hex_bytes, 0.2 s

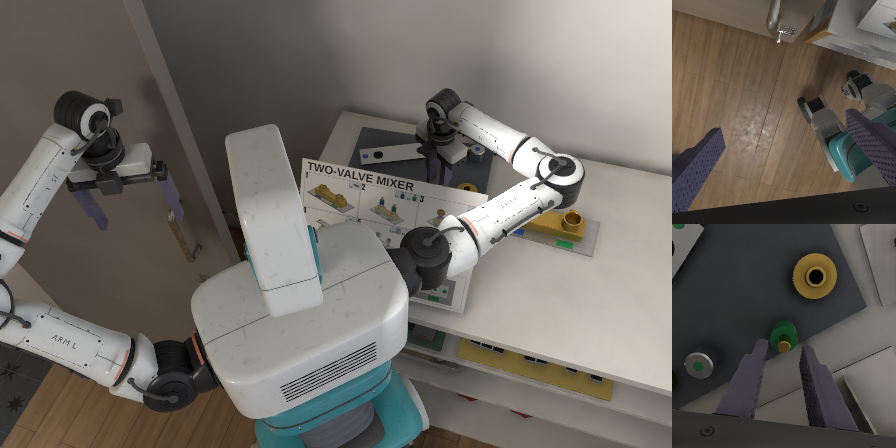R 157 1235 993, 0 100 0, 58 0 -82, 34. L -426 893 671, 0 100 1, 100 0 9, 128. Base. Camera 1337, -6 81 58, 100 8 0

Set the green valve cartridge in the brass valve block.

7FD7FE8CD800800800BB0800800800800800800000800800800
